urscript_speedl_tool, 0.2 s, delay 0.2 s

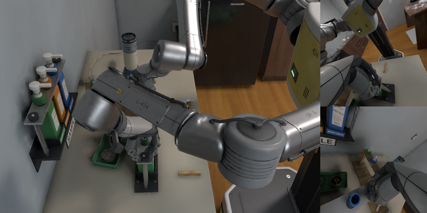R -60 681 829, 1 100 0, -59 1 80, 19, tips 16 32 134, 26 67 135, 6 67 136, -11 47 60. L -56 680 576, 0 100 0, -82 0 -57, 20, tips 16 -32 134, 26 -68 135, 7 -68 135, -11 -47 60. Base. Camera 1638, -1 66 75, 100 2 0

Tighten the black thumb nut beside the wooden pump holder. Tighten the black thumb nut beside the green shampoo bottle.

speedl(in_tool([0.000, -0.001, 0.000, 0.02, 0.01, -1.85]), a=5) # right
rq_move(196) # right
set_thumb([-0.002, -0.016, 0.001]) # right
set_index([0.001, 0.014, 0.000]) # right
set_middle([0.000, 0.017, 0.002]) # right
set_ring([0.000, 0.000, 0.000]) # right
speedl(in_tool([0.004, -0.002, -0.001, -0.01, 0.03, -1.87]), a=5) # left
rq_move(193) # left
set_thumb([0.000, 0.011, 0.000]) # left
set_index([0.000, -0.016, 0.000]) # left
set_middle([0.000, -0.019, 0.003]) # left
set_ring([0.000, 0.000, 0.000]) # left
set_base([0.000, 0.000, 0.00])
